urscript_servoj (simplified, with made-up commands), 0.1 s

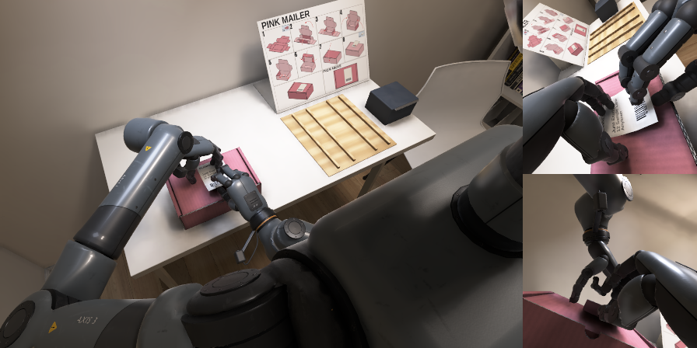R joints -17 -1 -55 110 77 37 -87, 450 124 896, 85 23 -48, 50 -6 86, 20, tips 17 29 123, 25 65 125, 6 65 124, -13 40 67. L joints 32 57 -41 113 76 -62 -25, 524 139 873, 0 5 -100, -31 95 5, 60, tips 17 -8 124, 27 -85 125, 6 -85 125, -13 -40 67. Torso joints 660. Base. Camera 42 225 1501, 52 -28 -81, -48 -88 0
right: servoj([-0.3001, -0.0159, -0.9651, 1.9241, 1.3432, 0.6491, -1.5235])
right: rq_move(203)
right: set_thumb([0.017, 0.029, 0.123])
right: set_index([0.025, 0.065, 0.125])
right: set_middle([0.006, 0.065, 0.124])
right: set_ring([-0.013, 0.040, 0.067])
left: servoj([0.5545, 0.9947, -0.7183, 1.9683, 1.3308, -1.0798, -0.4320])
left: rq_move(96)
left: set_thumb([0.017, -0.008, 0.124])
left: set_index([0.027, -0.085, 0.125])
left: set_middle([0.006, -0.085, 0.125])
left: set_ring([-0.013, -0.040, 0.067])
set_torso([0.660])
set_base([0.000, 0.000, 0.0000])

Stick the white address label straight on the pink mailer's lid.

right: servoj([-0.3039, -0.0152, -0.9661, 1.9282, 1.3439, 0.6488, -1.5265])
right: rq_move(202)
right: set_thumb([0.017, 0.028, 0.123])
right: set_middle([0.006, 0.064, 0.124])
left: servoj([0.5641, 0.9828, -0.7340, 1.9467, 1.3291, -1.0923, -0.4337])
left: rq_move(81)
left: set_thumb([0.017, -0.008, 0.123])
left: set_middle([0.006, -0.096, 0.126])
left: set_ring([-0.013, -0.040, 0.066])
set_base([0.000, 0.000, -0.0001])
